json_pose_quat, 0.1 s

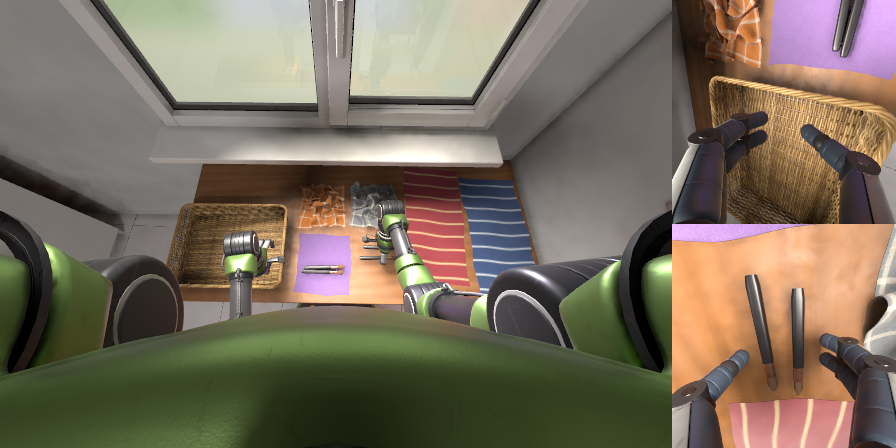R 358 -181 39, 0 0 -100, 100 -2 0, 77, tips 0 -48 146, 12 47 147, -12 47 146. L 311 236 160, 45 -4 -89, -89 -1 -45, 36, tips 0 27 146, 12 -26 146, -12 -26 146. Base. Head 0 69. Camera 88 0 1027, 36 0 -93, 0 -100 0
{"right": {"position": [0.358, -0.181, 0.039], "rotation": [0.001, 0.713, 0.701, 0.000], "gripper": 0.077, "thumb": [0.000, -0.048, 0.146], "index": [0.012, 0.047, 0.147], "middle": [-0.012, 0.047, 0.146]}, "left": {"position": [0.311, 0.236, 0.160], "rotation": [0.148, -0.687, 0.688, -0.179], "gripper": 0.036, "thumb": [0.000, 0.027, 0.146], "index": [0.012, -0.026, 0.146], "middle": [-0.012, -0.026, 0.146]}, "base": [0.000, 0.000, 0.000], "head": [-0.001, 1.200]}

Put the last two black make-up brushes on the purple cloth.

{"right": {"position": [0.357, -0.183, 0.033], "index": [0.012, 0.046, 0.146], "middle": [-0.012, 0.046, 0.146]}}
